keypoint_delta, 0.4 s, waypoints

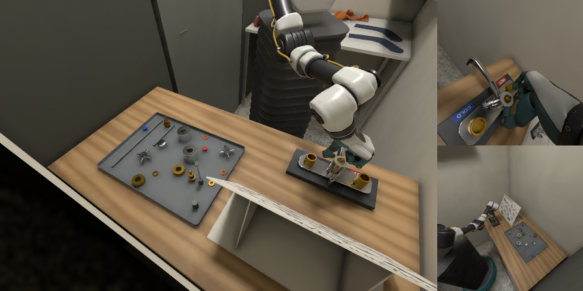R 340 485 343, 0 100 0, 98 0 -18, 29, tips 16 17 107, 16 77 108, 6 44 74, -10 40 64, -22 39 59. Base. Camera 589, -3 76 65, 100 4 0

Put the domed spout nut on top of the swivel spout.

R442478515501501506498501495t500499500i500500500m500500500r500500502l500500500 B500500500
